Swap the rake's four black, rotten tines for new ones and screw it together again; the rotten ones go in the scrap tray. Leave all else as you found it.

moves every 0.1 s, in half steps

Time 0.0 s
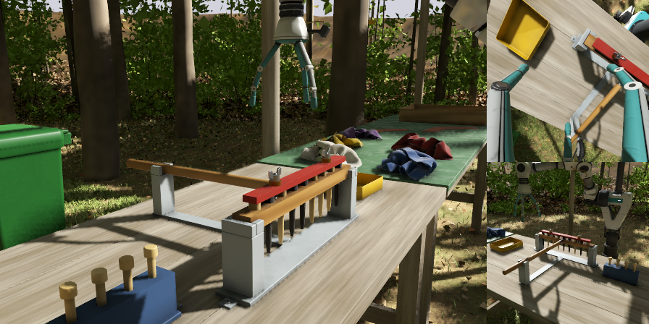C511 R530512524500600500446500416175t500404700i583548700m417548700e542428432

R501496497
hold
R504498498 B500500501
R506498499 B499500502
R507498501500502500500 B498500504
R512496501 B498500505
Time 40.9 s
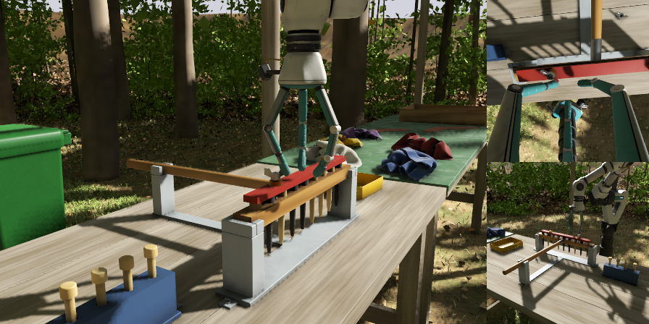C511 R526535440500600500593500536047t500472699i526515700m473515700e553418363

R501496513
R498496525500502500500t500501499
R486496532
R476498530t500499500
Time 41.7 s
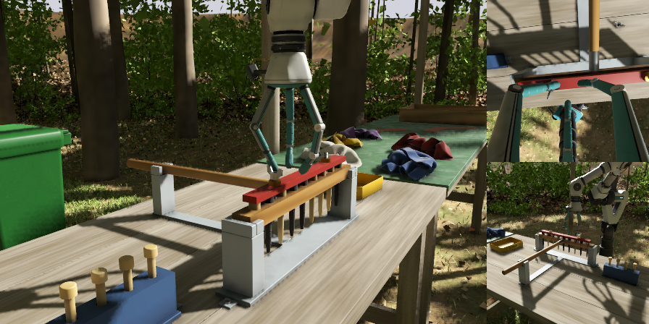C511 R520535445501600500594500534045t500475698i526515700m473515700e549420367

R483496457t500493501
R499496452500502500500t500493501
R517498453500502500500t500494501
R532498462t500496501
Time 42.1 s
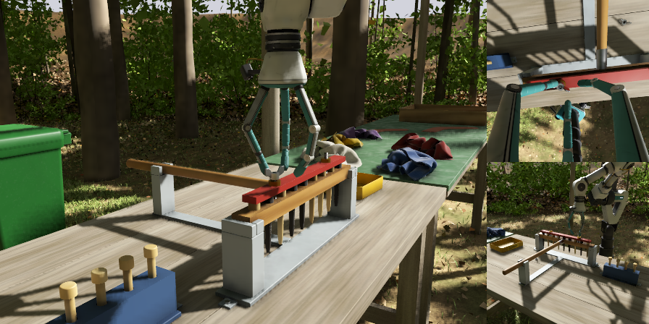C511 R518535439501600500594499533049t500468700i526515700m473515700e550421361

R542498475500502500500
R546496491t500501500
R543496509500502500500t500503500
R537496525t500505499
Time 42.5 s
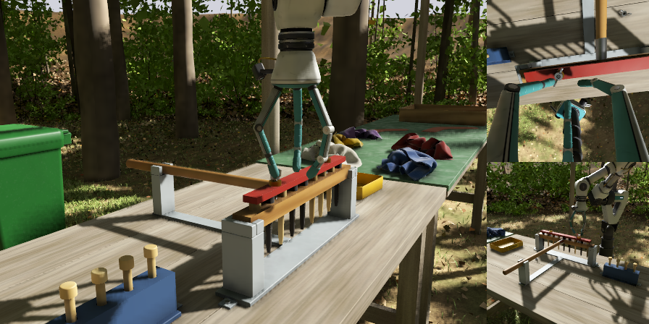C511 R524535437500600500595500532053t500463701i526515700m473515700e553420359

R522498536500502500500t500507499
R509498542500502500500t500508499
R492498541t500508499
R477498536500504500500t500507499
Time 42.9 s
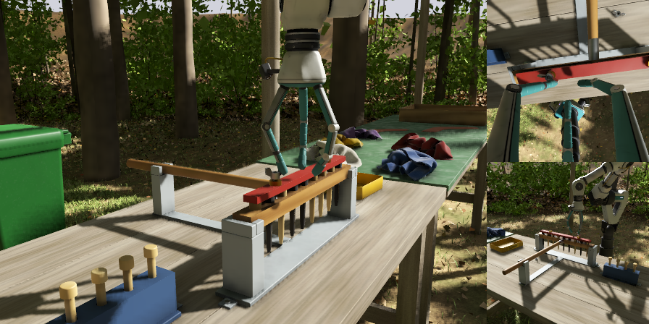C511 R526535442500600499595500531049t500469700i526515700m473515700e551419364

R464496522
R459496507t500502499
R459496487t500498500
R468496472501502502500t500495501
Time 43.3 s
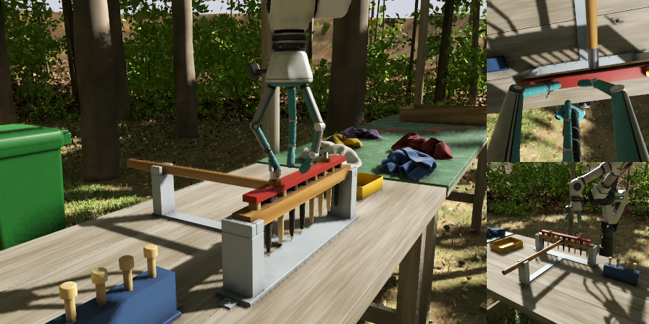C511 R520535444501600499595500530043t500478698i526515700m473515700e549421366

R481496460501502502500t500492501
R495496454501504502500t500491502
R515498454t500491502
R530498459500502500500t500493502
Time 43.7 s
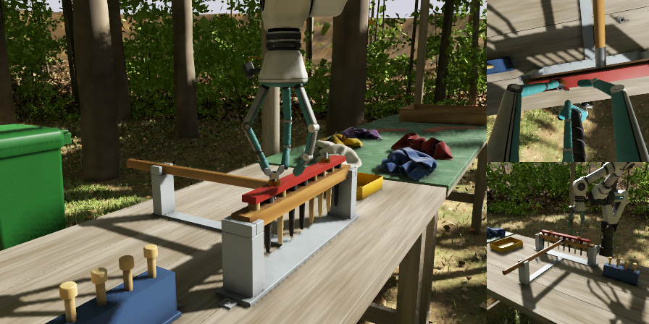C511 R518534439500600500596500528048t500470700i526515700m473515700e550422361

R543498473t500496501
R548498490
R543498509500502500500t500502499
R535498526t500504499
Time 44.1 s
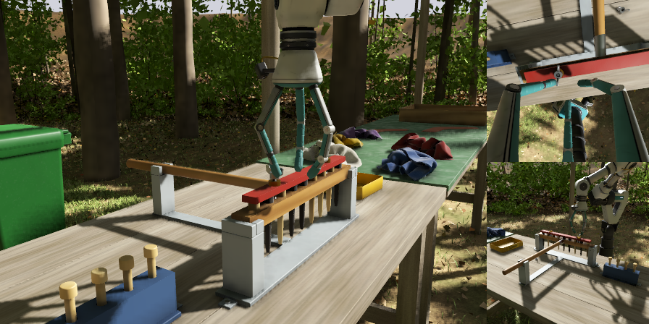C511 R524535436500600500596500528050t500466700i526515700m473515700e553420358

R522498536
R509498540500502500500
R491498534500502500500
R478496529
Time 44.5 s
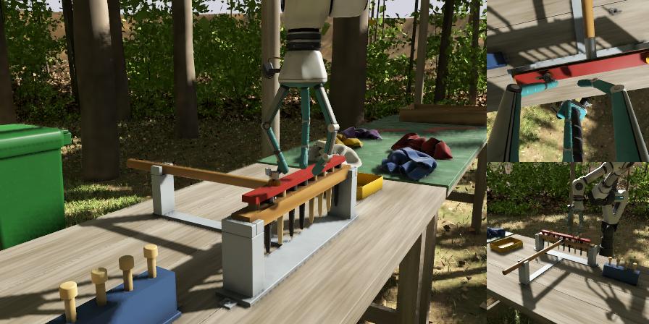C511 R526535442500600500596500527048t500470700i526515700m473515700e551419363

R479490518500502500500
R489484509
R493474499
R488468488
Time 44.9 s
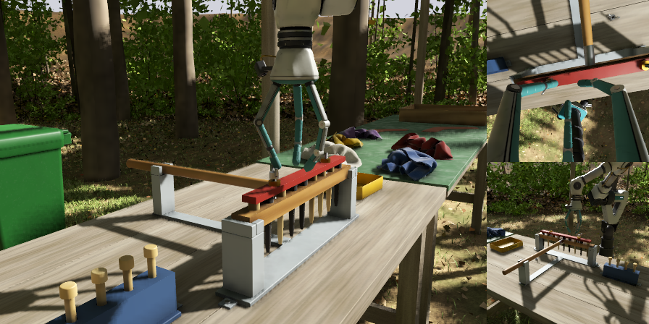C511 R523533444500600500597500526048t500470700i526515700m473515700e550420365

R465474470
R445488454
R448514457
R465534470
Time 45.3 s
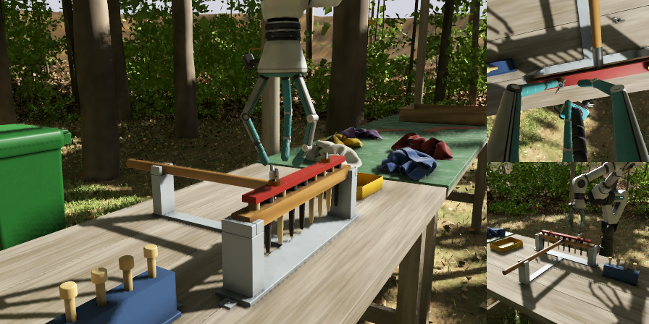C511 R516531439500600500597500526048t500470700i526515700m473515700e550422360

R485534487
hold
hold
R503500497
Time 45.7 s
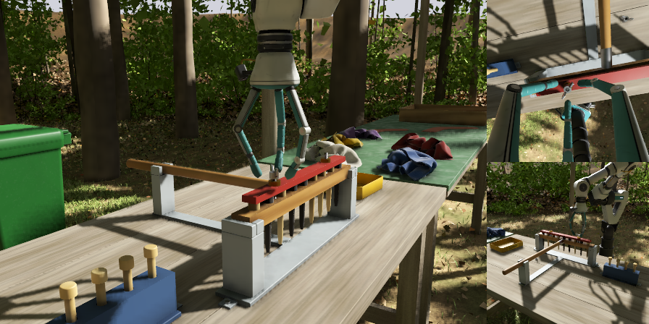C511 R514535438500600500597500526048t500470700i526515700m473515700e548424360

hold
hold
R502498499500508500500t500503500i497498500m503498500
R500500500502514499500t500505500i495497500m505497500
R500500500502514499500t500505500
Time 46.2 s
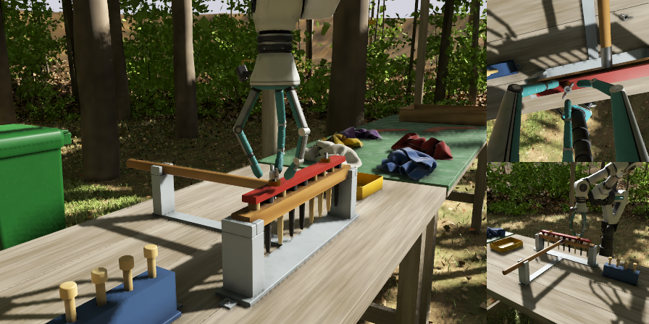C511 R514536438500600500597500523042t500472700i524514700m476514700e548425360

Rt500505500i495497500m505497500
Rt500505500i495497500m504497500
Rt500505500i495497500m504497500
Rt500505500i495497500m505498500
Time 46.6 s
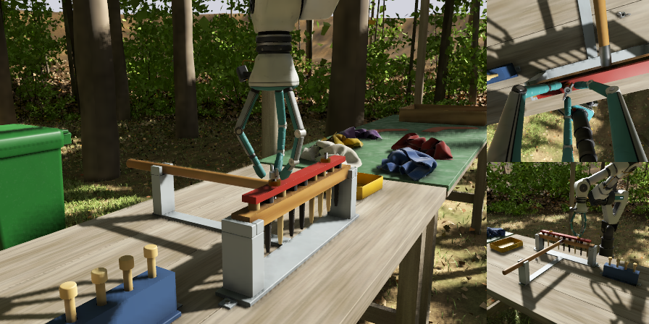C511 R514536438500600500598499519029t500479699i517510700m481510700e547425359

Rt500505500i495497500m505498500
Rt500505500i495497500m505498500
Rt500505500i495497500m504497500
Rt500505500i495497500m504497500
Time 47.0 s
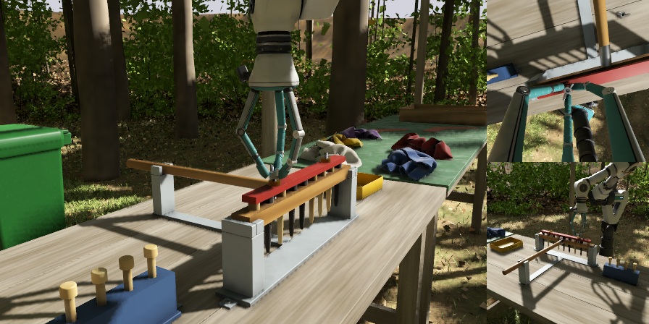C511 R514536438501600500598499519016t500485700i512507700m487508700e547425359

Rt500505500i499500500m504497500
Rt500500499m505497500
Rt500499499m505496499
Rt500506498i491494497m506495497
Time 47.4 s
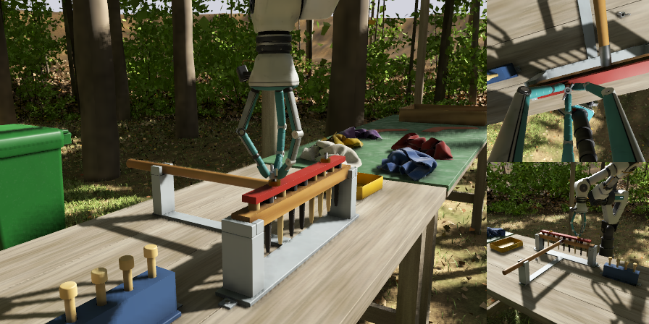C511 R514536438501600500598499519015t500486699i512508700m489507701e547425359

R502494499t500512497i486491494m510493495
R502490499t500511497i487492495m511494495
R502486499t500511496i486491494m513493494
R502484499t500510497
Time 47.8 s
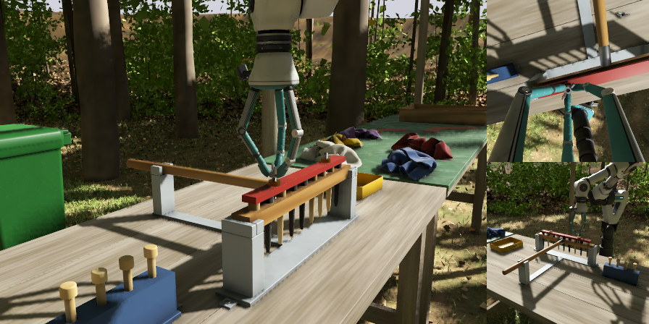C511 R514535438501600500598499519011t500488699i510508700m490506699e548425359

Ri487490494m513494495
R502490499
hold
hold
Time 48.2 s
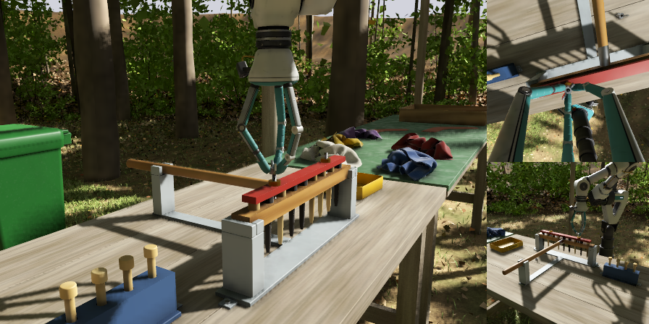C511 R514534438501600500598499519011t500488699i511507700m490506699e548425359

R504496498
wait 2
R503480501500504500500
R504468509500510500500
R507466530501518502500e494492527
